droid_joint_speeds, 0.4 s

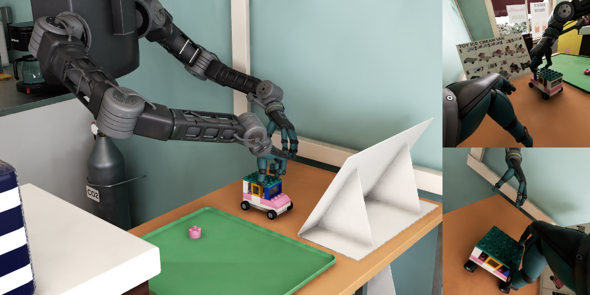R joints 61 25 -85 74 87 -42 -34, 570 -11 93, 2 2 -100, 29 96 2, 30, tips 15 16 107, 16 78 108, 6 45 63, -11 43 56. L joints 14 49 -32 98 82 -41 -12, 510 200 108, -8 -44 -90, -86 48 -16, 96, tips 15 12 123, 21 -106 124, 4 -106 126, -12 -106 122. Torso joints 472. Base. Camera 1085 -1496 776, -39 86 -34, 92 40 -3

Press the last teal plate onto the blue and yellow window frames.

[0.03, 0.03, 0.02, 0.06, 0.00, -0.04, 0.02, 0.84, 0.000, 0.000, 0.000, 0.000, 0.000, 0.000, 0.000, 0.000, 0.000, 0.000, 0.000, 0.000, 0.01, -0.01, 0.00, 0.00, -0.01, 0.00, 0.00, 0.00, 0.000, 0.000, 0.000, 0.000, 0.000, 0.000, 0.000, 0.000, 0.000, 0.000, 0.000, 0.000, -0.001, 0.000, 0.000, 0.000]
